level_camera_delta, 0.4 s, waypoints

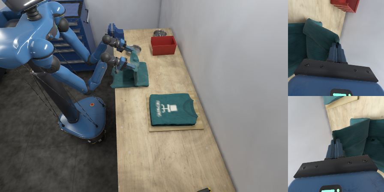R -61 899 916, 85 51 10, -51 86 -6, 4. L -82 902 1132, 85 51 11, 51 -86 6, 5. Base. Camera 1991, 2 81 58, 100 -3 0

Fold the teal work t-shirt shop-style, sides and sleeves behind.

R490515499500500499496 L490515500500500498495 B500500500
